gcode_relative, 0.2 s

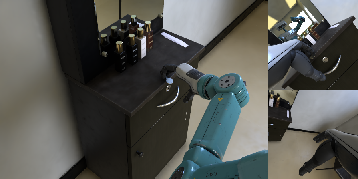R 583 -93 829, 0 0 -100, 100 0 0, 96, tips 15 -12 123, 21 106 124, 4 106 125. L 714 257 547, 39 27 -88, -72 -50 -47, 83, tips 15 1 125, 21 -97 126, 4 -97 125. Camera 47 436 1186, 72 -6 -69, -9 -100 -2

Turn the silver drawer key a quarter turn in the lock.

T2 G91 G1 X1.9 Y0.9 Z0.4 A0.4 B-0.9 C0.0 S77.9
T2 M100 (index) 0.1 2.3 -0.2
T2 M100 (middle) 0.0 2.9 -0.1
